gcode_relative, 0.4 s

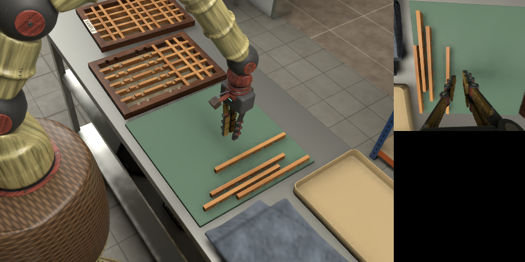R 551 -225 111, 0 1 -100, 21 98 1, 18. Base. Camera -195 -665 1056, 53 41 -74, 64 -77 3

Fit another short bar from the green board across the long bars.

G91 G1 X-15.6 Y-33.3 Z-24.0 A-0.2 B-0.1 C-4.2 S18.1
